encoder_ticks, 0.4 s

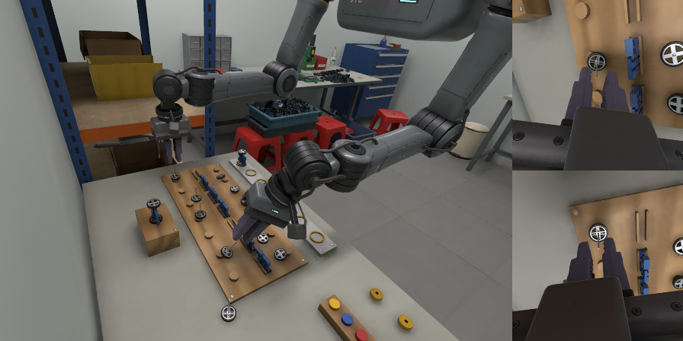R joints 14 1 -5 81 16 -96 79, 515 -239 78, 0 -1 -100, -100 1 0, 16. L joints -6 -9 -1 97 -19 -66 -97, 479 109 67, 41 -27 -87, -81 34 -48, 16. Torso joints 568. Base. Camera 702 441 481, -49 -69 -53, -84 53 9
2213,2055,1989,2972,2233,959,2947,16,1982,1946,2039,3155,1832,1294,943,16,568,0,0,2048

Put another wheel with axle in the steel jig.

2212,2051,1993,2955,2232,976,2944,16,1990,1952,2031,3132,1841,1310,944,16,568,0,0,2048
